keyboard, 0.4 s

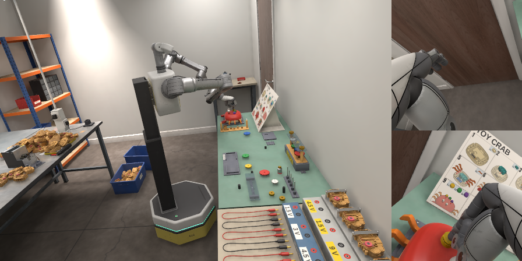R 227 706 2079, 24 97 4, 97 -24 -9, 0, tips 23 48 87, 19 51 134, 6 47 80, -11 43 71. L 87 633 2335, 0 100 0, -90 0 -44, 104, tips 6 38 115, 25 -142 112, 7 -143 113, -11 -143 109. Base. Camera 807, -6 38 92, 99 15 0

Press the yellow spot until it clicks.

R> a4 r54 s6 L> d1 f1 w1
